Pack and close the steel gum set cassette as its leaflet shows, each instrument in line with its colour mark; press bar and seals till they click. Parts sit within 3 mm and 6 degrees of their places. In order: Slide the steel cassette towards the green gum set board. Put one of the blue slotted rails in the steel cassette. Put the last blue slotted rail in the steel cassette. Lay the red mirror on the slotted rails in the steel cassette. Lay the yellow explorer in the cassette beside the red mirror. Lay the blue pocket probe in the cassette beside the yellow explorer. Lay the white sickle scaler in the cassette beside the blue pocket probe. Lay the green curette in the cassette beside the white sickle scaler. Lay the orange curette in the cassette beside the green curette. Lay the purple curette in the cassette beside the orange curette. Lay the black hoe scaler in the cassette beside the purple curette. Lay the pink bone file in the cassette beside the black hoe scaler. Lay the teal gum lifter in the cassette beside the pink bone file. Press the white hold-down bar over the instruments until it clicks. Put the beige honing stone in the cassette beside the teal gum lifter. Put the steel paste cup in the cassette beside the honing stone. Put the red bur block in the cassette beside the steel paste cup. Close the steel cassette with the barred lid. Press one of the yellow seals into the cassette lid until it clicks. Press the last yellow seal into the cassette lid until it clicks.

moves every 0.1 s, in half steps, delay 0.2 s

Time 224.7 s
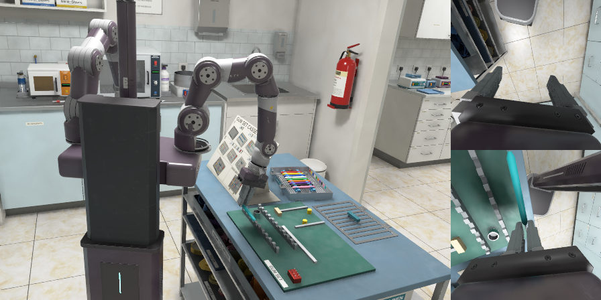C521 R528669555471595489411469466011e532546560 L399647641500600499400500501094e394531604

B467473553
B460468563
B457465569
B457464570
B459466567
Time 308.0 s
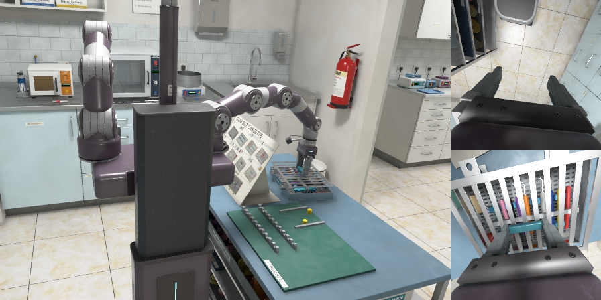C521 R602675648493600499480500598064e559580613 L389647610500600500407500463094e398531573

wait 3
R498494497
hold
hold
R499494496
R499498496
R499504496
R498506497
R498506497
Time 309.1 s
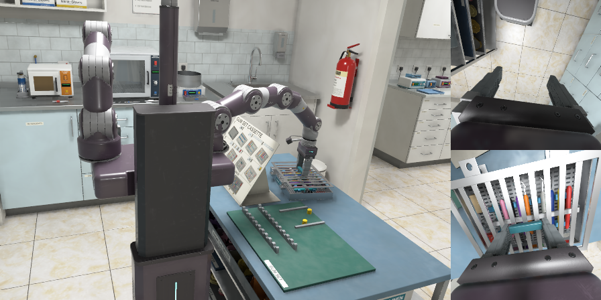C521 R602676647493600499480500598064e559581613 L389647610500600500407500463094e398531573

R498504497
R498504497
R498504497
R499506498
R499508498
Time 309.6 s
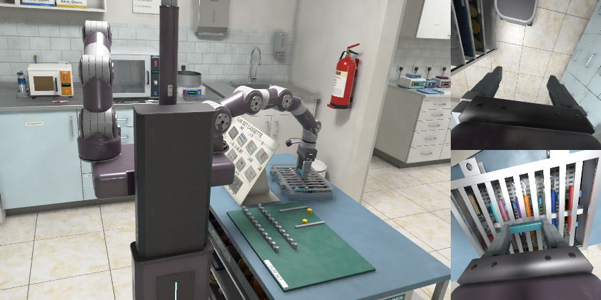C521 R602678647493600499480500598064e559583613 L389647610500600500407500463094e398531573

R498510497
R498508497
R498508497
R498494497
hold
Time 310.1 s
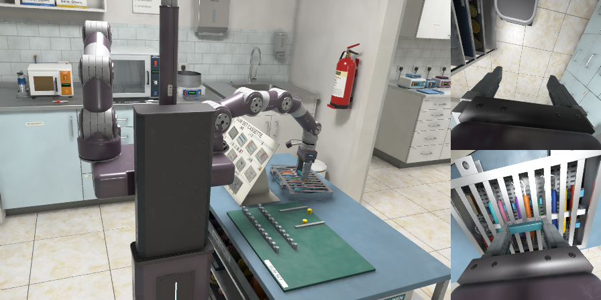C521 R602680647493600499481500598064e560585613 L389647609500600500407500463094e398531573

hold
hold
hold
hold
R498488497
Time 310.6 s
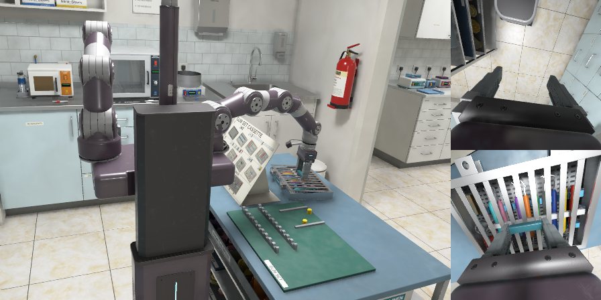C521 R602680647493600499480500598064e560584613 L389647610500600500407500463094e398531573

R498482497
R499478498
R498480497
hold
hold
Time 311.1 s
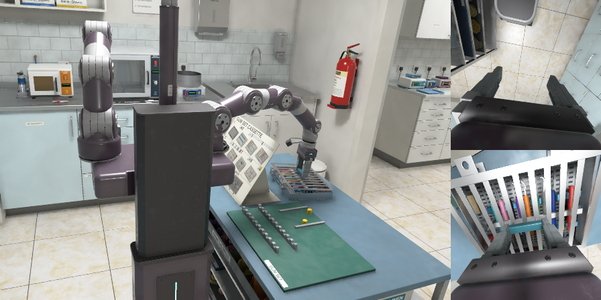C521 R602676647493600499480500598064e559582613 L389647610500600500407500463094e398531573

hold
R499494498
hold
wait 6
R498498497501500497500
R497500499501500494500
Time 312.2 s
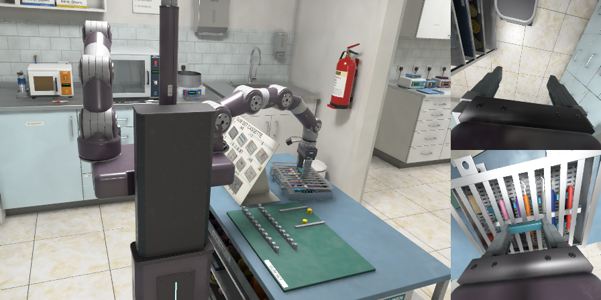C521 R602676647493600499480500598064e559581613 L389647610500600500407500463094e398531573

R497502499502498492500
R499504498
R499504498499500496500
R499504498
R501506497
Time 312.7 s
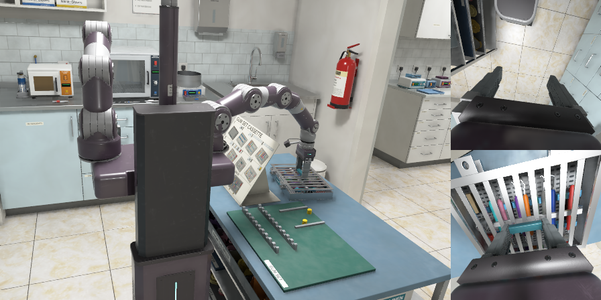C521 R602678648498600499479500598064e558580613 L389647609500600500407500463094e398531573

R501508497501500497500
R501508497
R498508497
R499494498501500502500
R499486498
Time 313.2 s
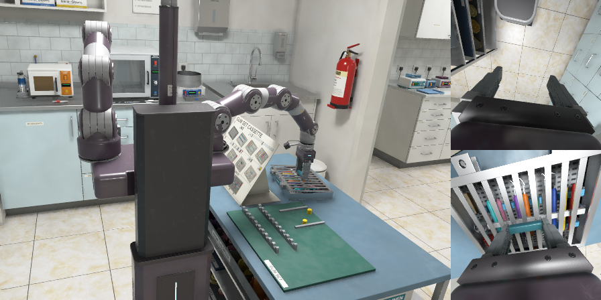C521 R602681648500600500480500598064e558582614 L389647610500600500407500463094e398531573

R498488497501500502500
hold
hold
hold
R496488498
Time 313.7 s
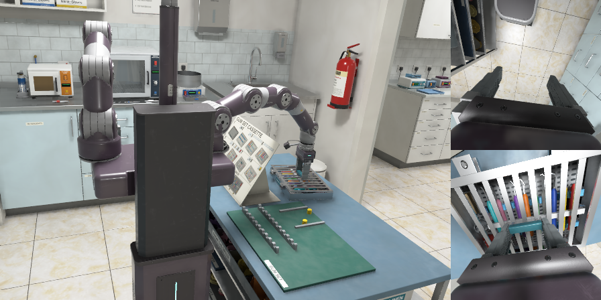C521 R602680647499600500480500598064e558581613 L389647610500600500407500463094e398531573

R496482498500500500500
R498478497
R498480497
hold
hold
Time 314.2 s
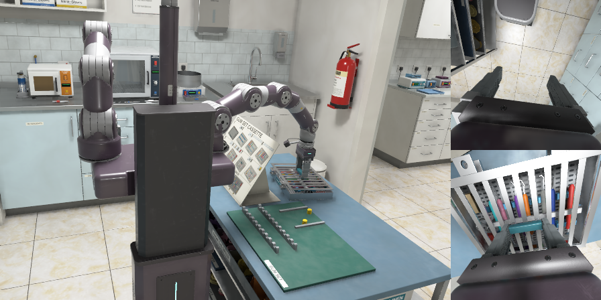C521 R602677647499600500480500598064e558578613 L389647610500600500407500463094e398531573

hold
hold
R498494497
hold
hold
hold
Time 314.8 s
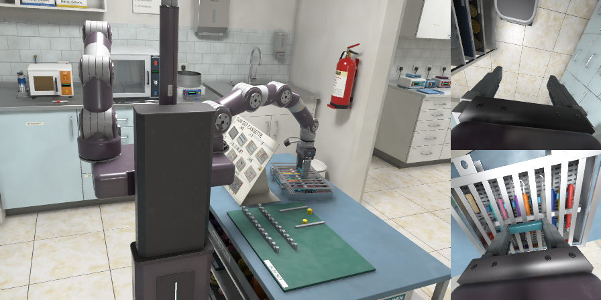C521 R602677647499600500480500598064e558578613 L389647610500600500407500463094e398531573

R499496496499500498500
R499500496499500496500
R499502496
R499504496501500497500
R498504494501502497500
R498504497
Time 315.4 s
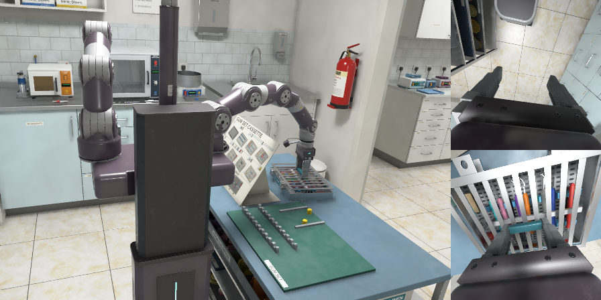C521 R602678647501600500480501598064e558578613 L389647610500600500407500463094e398531573

R499506496499500498500
R499508496
R498508497
R497506495
R497506495
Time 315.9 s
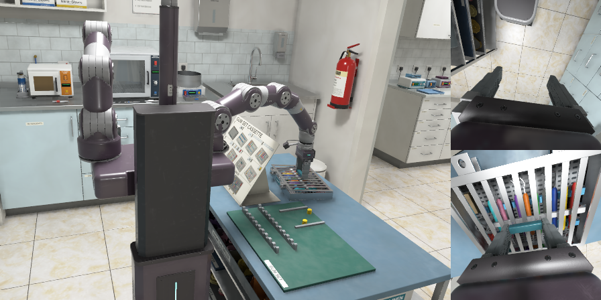C521 R602680647501600500481500598064e558580613 L389647610500600500407500463094e398531573

hold
hold
hold
hold
R498498497500498500500
R498500497501498497500
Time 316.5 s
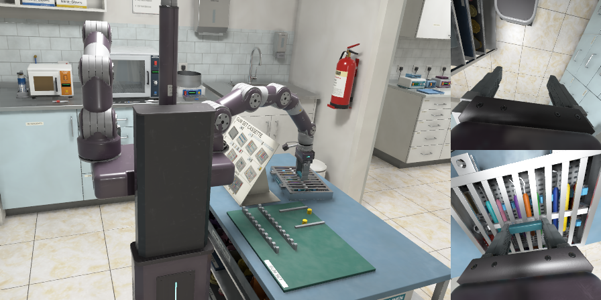C521 R602681647503600500481501598064e558580613 L389647610500600500407500463094e398531573

hold
R498498497499500498500
R498500497499500496500
hold
hold
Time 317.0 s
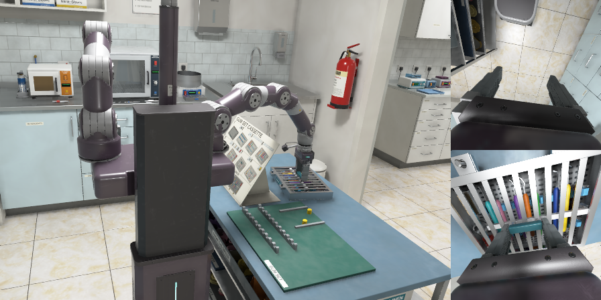C521 R602682647505600500481501598064e557580614 L389647609500600500407500463094e398531573

R499496498500500500500
hold
hold
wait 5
R498494497500500500514
R498498497
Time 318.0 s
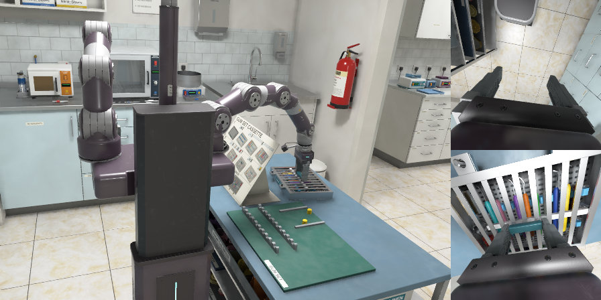C521 R602682647505600500481501598064e557579614 L389647610500600500407500463094e398531573

hold
hold
R499496498
R498492497500498500500
R498484494499494498500
R498476489499486498500
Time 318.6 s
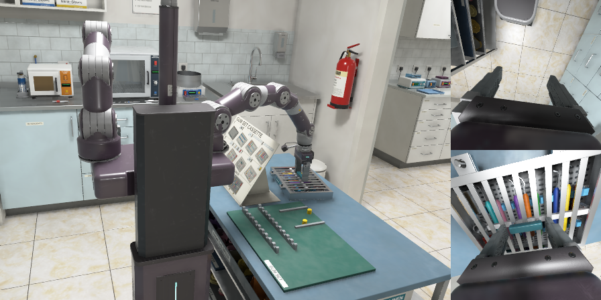C521 R602681647505600500481501598078e557579614 L389647609500600500407500463094e398531573

R497466485500478500468
R497462473498470501500
R497464459497466502500
R496470450497464502500
R495476446498462501500
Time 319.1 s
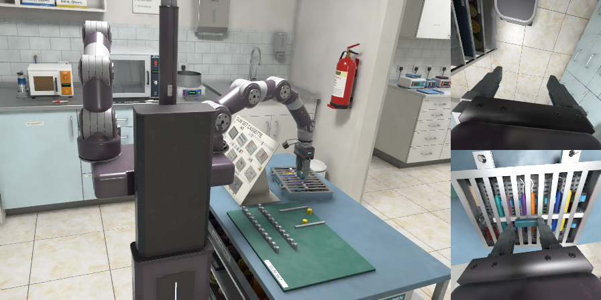C521 R602674643506600500462502593046e557570610 L389647610500600500407500463094e398531573

R496484443498462501500
R496488443497464502500
R495492441496464501500
R497494440496464501500
R498496442498464501500
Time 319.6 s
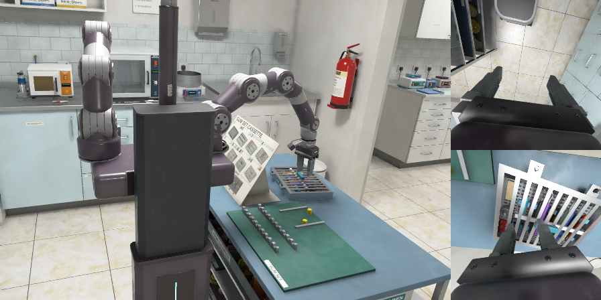C521 R601670629504600501433502574046e557562602 L389647609500600500407500463094e398531573

R495498441498462501500
R495498441498462501500
R495498441497464502500
R498498442497464502500
R498498442498462501500
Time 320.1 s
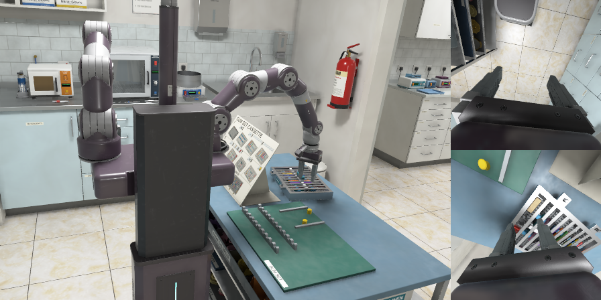C521 R600670614503600501412502547046e559558594 L389647609500600500407500463094e398531573

R495500441498462501500
R495502441497464499500
R496504443497464499500
R496506443498462501500
R496508443497462502500
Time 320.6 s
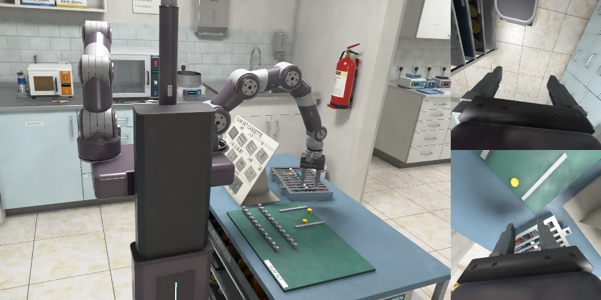C521 R600670598502600500401502514046e560556585 L389647609500600500407500463094e398531573

R496512443498464501500
R496516450498466501500
R497520459498470501500
R496524469498480501500
R497526481
